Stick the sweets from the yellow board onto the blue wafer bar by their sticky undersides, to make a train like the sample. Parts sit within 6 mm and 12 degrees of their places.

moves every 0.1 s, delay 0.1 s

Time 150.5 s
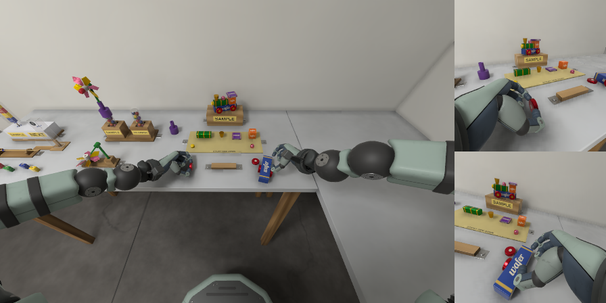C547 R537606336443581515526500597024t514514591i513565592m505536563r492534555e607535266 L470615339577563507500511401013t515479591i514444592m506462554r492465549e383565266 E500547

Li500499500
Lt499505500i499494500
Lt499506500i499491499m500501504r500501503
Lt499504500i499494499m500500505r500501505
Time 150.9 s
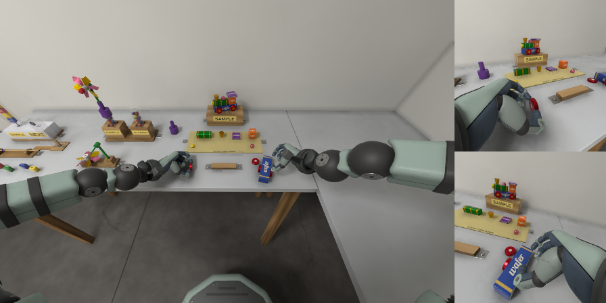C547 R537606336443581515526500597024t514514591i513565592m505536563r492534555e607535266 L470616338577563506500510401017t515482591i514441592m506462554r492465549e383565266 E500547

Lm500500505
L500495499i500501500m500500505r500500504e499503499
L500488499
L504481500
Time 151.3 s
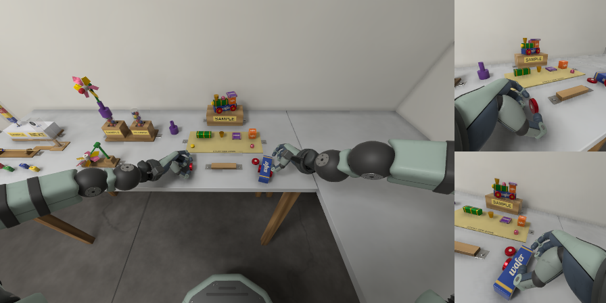C547 R537606336443581515526500597024t514514591i513565592m505536563r492534555e607535266 L470615338577563506500510401024t514486591i513435591m506463560r492466554e382566265 E500547

L511475501500501501500
L524477503499503504500
L538484506499505507500
L549492508499506509500
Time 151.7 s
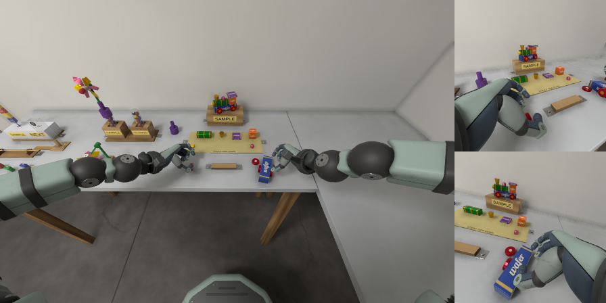C547 R537607336443581515526500597024t514514591i513565592m505536563r492534555e607535266 L475607339576565505498510401023t514486591i513436591m506463562r492466555e385560268 E500547

L553496509498506510500
L553498508498506510500
L552500508498506510500
L550502507499506509500
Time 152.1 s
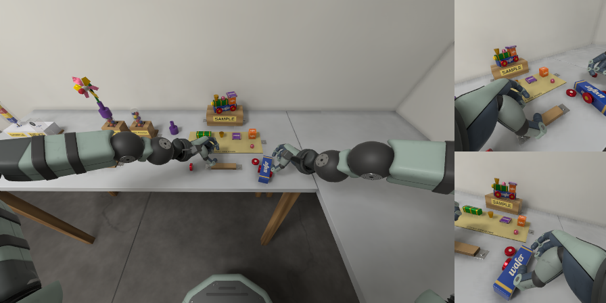C547 R537607336443581515526500597024t514514591i513565592m505536563r492534555e607535266 L496605343567575496487506401023t514486591i513436591m506463562r492466555e403548284 E500547

L547503507499506509500
L539504505499505507500e544497518
L528505504499504505500e532502512
L517504502500502503500e521503508
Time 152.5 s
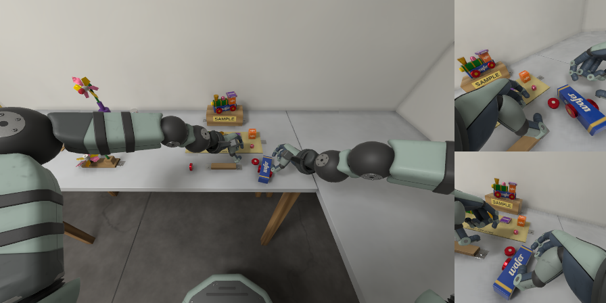C547 R537607336443581515526500597024t514514591i513565592m505536563r492534555e606535266 L515606346556582489478501402023t514486591i513436591m506463562r492466555e424543294 E500547

L510502501500501502500
L505501500
hold
hold
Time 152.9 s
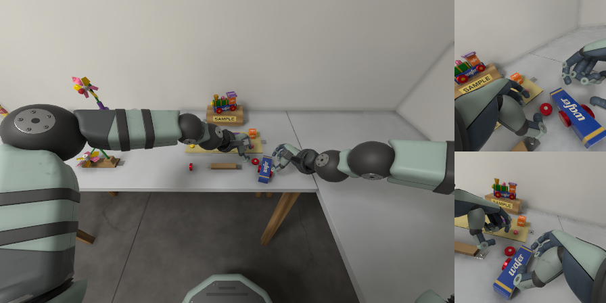C547 R537606336443581515526500597024t514514591i513565592m505536563r492534555e606535266 L521608346553584487476500403023t514486591i513436591m506463562r492466555e431543297 E500547

hold
L499499499
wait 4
L498499499
hold
hold
hold
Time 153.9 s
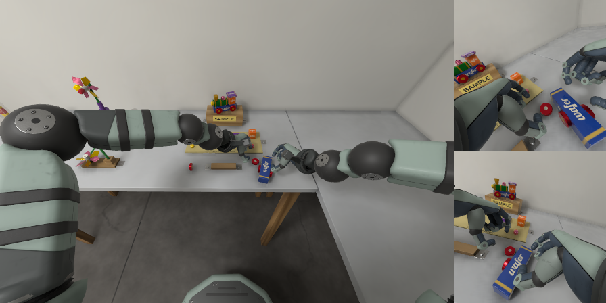C547 R537607336443581515526500597024t514514591i513565592m505536563r492534555e606535266 L521608346553584487476500403023t514486591i513436591m506463562r492466555e431543297 E500547

L505509499
L511518498
L513521497
L511517498
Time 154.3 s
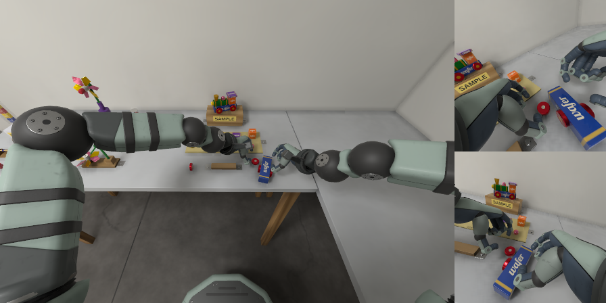C547 R537606336443581515526500597024t514514591i513565592m505536563r492534555e607535266 L523612346553584487476500403023t514486591i513436591m506463562r492466555e433545298 E500547

L507512499
L503508499
L501506498
L500505498
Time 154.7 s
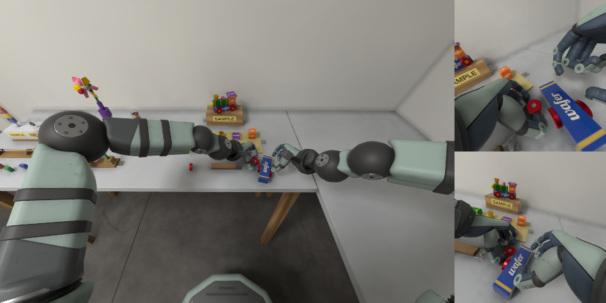C547 R537607336443581515526500597024t514514591i513565592m505536563r492534555e606535266 L527618346553584487476500403023t514486591i513436591m506463562r492466555e437549300 E500547

L499503499
hold
L499502499
hold
Li499499501
Lt499499500
L499501499
hold
Lt499500500
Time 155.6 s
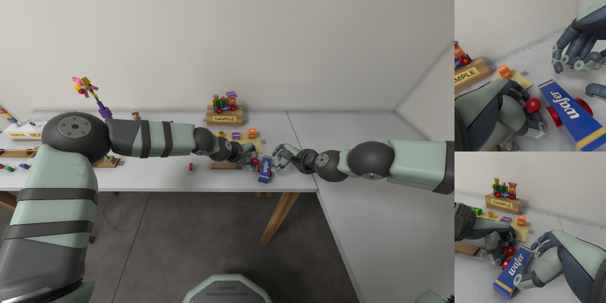C547 R537607336443581515526500597024t514514591i513565592m505536563r492534555e606535266 L527619346553584487476500403022t513485590i513436591m506463562r492466555e437549301 E500547

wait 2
Lt500497500i500503500
Lt500496500i500505500
hold
Lt500497500i500505500
Lt500497500i500505500
Lt500497500
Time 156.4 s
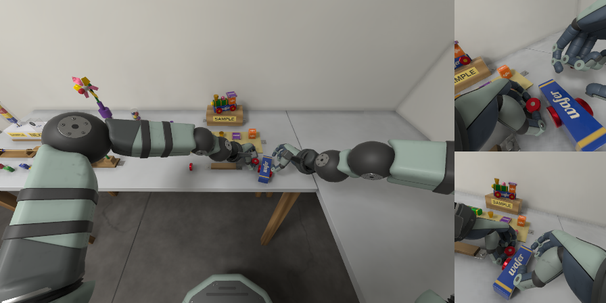C547 R537606336443581515526500597024t514514591i513565592m505536563r492534555e606535266 L527619346553584487476500403017t514482590i514442591m506463562r492466555e437549301 E500547

Lt499501500i500501500
Lt500498499i501503499
Lt500494498i501506497m500500497r500500497
Lt500492498i501507497
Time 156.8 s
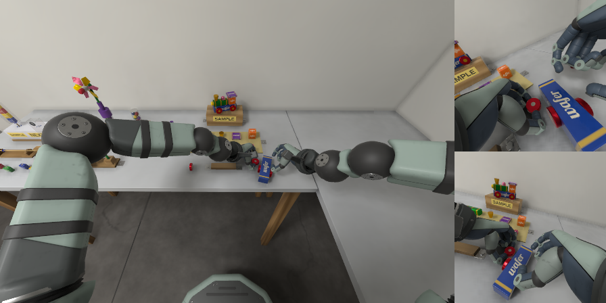C547 R537607336443581515526500597024t514514591i513565592m505536563r492534555e606535266 L527619346553584487476500403014t514481590i515444591m506463562r492466555e437549301 E500547

hold
L499499499t500492498i502509497m500500497r500500498
L499497499r500500498
L499494499t500493498i501508497m500500497r500500498
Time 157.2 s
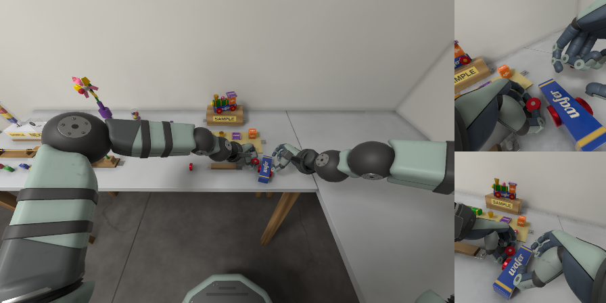C547 R537606336443581515526500597024t514514591i513565592m505536563r492534555e606535266 L527619346553584487476500403012t515479590i515444591m506463558r492466552e437549301 E500547

L499488499t499496498i500505498m500500497r500500498
L498482499t500497499r500500498
L495481500502502503500m500499498r500499498
L492485500506504508500
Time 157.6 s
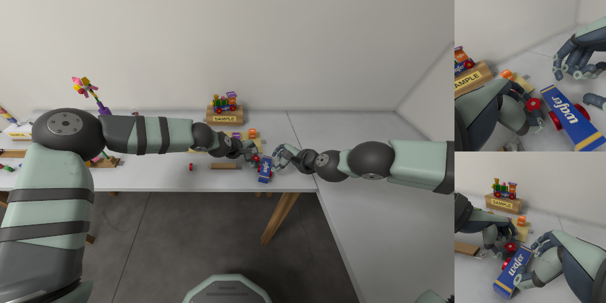C547 R537606336443581515526500597024t514514591i513565592m505536563r492534555e606535266 L527614346553584487476500403012t515479591i514444591m506463555r492466549e436547299 E500547

L490489501509506512500
L486492501510507513500
L485493501511507514500
L486495501511507514500
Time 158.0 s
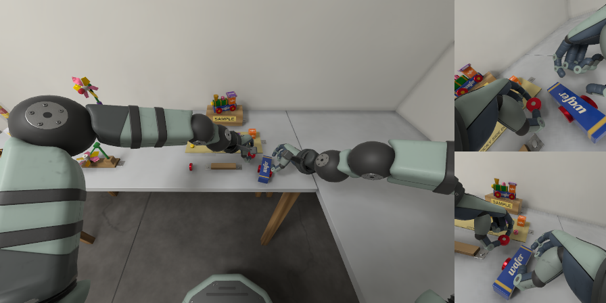C547 R537606336443581515526500597024t514514591i513565592m505536563r492534555e606535266 L521610347536593495467508406013t515479591i514444591m506462554r492465548e438539296 E500547

L489496501511507514500
L489497501511507514500
L488497500510507514500
L486497500510507514500
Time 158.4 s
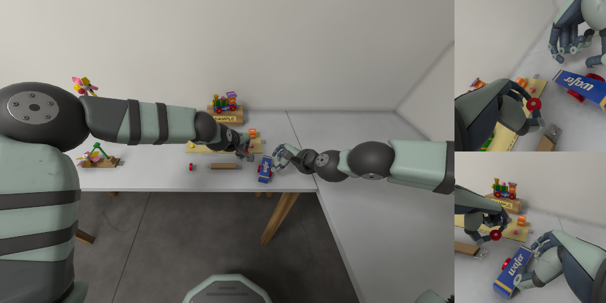C547 R537607336443581515526500597024t514514591i513565592m505536563r492534555e606535266 L516609348516598507455514412013t515479591i514444591m506462554r492465548e441533292 E500547

L486497500511507514500e506492494
L486498501511507514500e506493495
L487499500511507514500e508493495
L487499500511506514500e508493494
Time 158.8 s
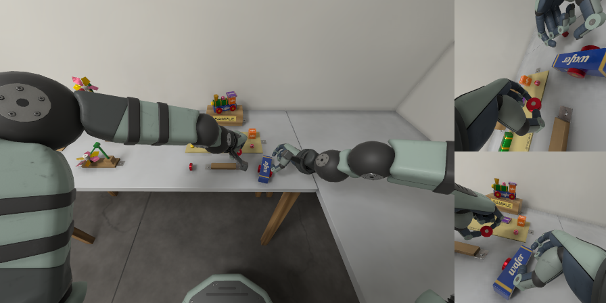C547 R537606336443581515526500597024t514514591i513565592m505536563r492534555e606535266 L510608349497597522443517420013t515479591i514444591m506462554r492465548e444529289 E500547

L486500500511506515500
L486499501511507515500
L486499501510507514500
L486500500510507513500
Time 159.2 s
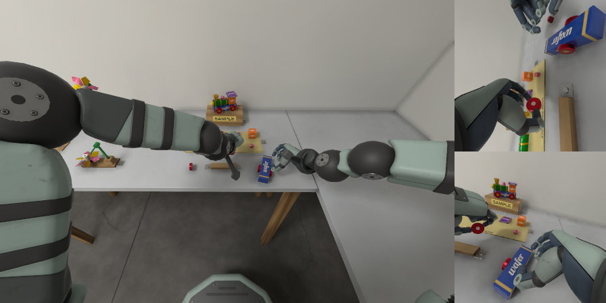C547 R537606336443581515526500597024t514514591i513565592m505536563r492534555e606535266 L504608350480590539432515428013t515479591i514444591m506462554r492465548e447526287 E500547

L487501500510507514500
L487501500511507514500
L487501500511507514500
L486503500511507514500
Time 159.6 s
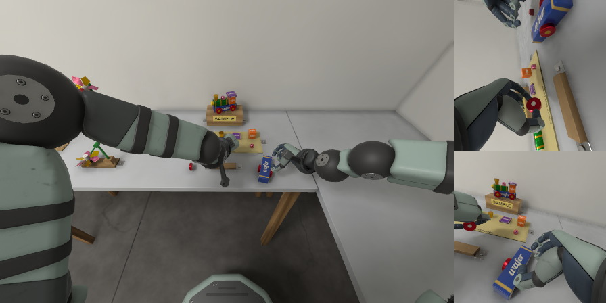C547 R537606336443581515526500597024t514514591i513565592m505536563r492534555e606535266 L498608351467577554422511438013t515479591i514444591m506462554r492465548e450523284 E500547

L484503501510507514500
L485504501509506513500
L488504500508505510500
L492503499506504507500
